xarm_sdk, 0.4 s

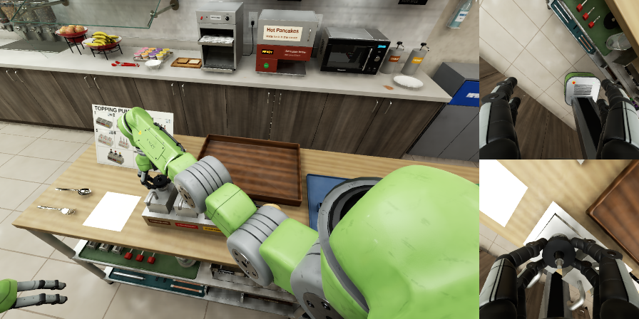R 676 -89 194, -1 0 -100, -5 -100 0, 34, tips 19 -25 146, 18 25 145, -18 25 145, -18 -26 146. L 470 319 189, 0 0 -100, 0 -100 0, 126, tips 18 74 147, 18 -74 147, -18 -74 147, -18 74 147. Base. Head -35 45. Camera 102 -46 800, 58 -41 -71, -57 -82 0
right.set_servo_cartesian([676.0, -88.9, 194.3, -179.8, 0.5, -3.1])
right.set_gripper_position(230)
right.move_thumb(18.8, -24.8, 145.5)
right.move_index(18.4, 25.2, 145.5)
right.move_middle(-18.4, 24.7, 145.5)
right.move_ring(-18.4, -25.9, 145.5)
left.set_servo_cartesian([469.5, 318.7, 189.0, -179.9, 0.0, -0.1])
left.set_gripper_position(850)
left.move_thumb(18.4, 74.0, 146.6)
left.move_index(18.4, -74.1, 146.5)
left.move_middle(-18.4, -74.1, 146.5)
left.move_ring(-18.4, 74.1, 146.5)
base.move(0.0, 0.0, 0.0)
head.move(-35.0, 45.0)

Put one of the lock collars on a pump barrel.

right.set_servo_cartesian([676.7, -89.0, 172.6, -179.8, 0.4, -3.2])
right.set_gripper_position(129)
right.move_thumb(17.5, -4.7, 137.6)
right.move_index(20.4, -3.8, 133.5)
right.move_middle(-16.4, -5.3, 132.5)
right.move_ring(-16.4, 5.1, 132.6)
left.set_servo_cartesian([469.4, 318.6, 189.0, -179.9, 0.0, -0.1])
base.move(-0.1, -0.1, 0.0)
